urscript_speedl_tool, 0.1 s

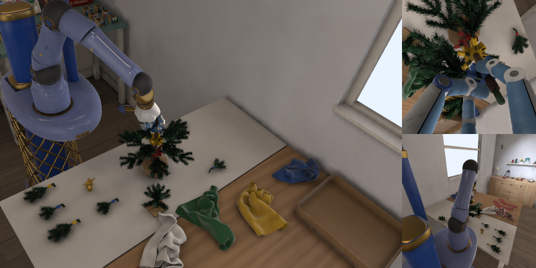R -78 928 991, 12 97 22, 49 -25 84, 24, tips 0 20 118, 18 10 147, -18 10 147. Base. Camera 1211, 9 68 72, 99 -13 0

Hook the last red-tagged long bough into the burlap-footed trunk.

speedl(in_tool([0.000, 0.000, 0.000, 0.00, 0.00, 0.00]), a=5)
rq_move(214)
set_thumb([0.000, 0.000, 0.000])
set_index([0.000, 0.000, 0.000])
set_middle([0.000, 0.000, 0.000])
set_base([0.000, 0.000, 0.00])
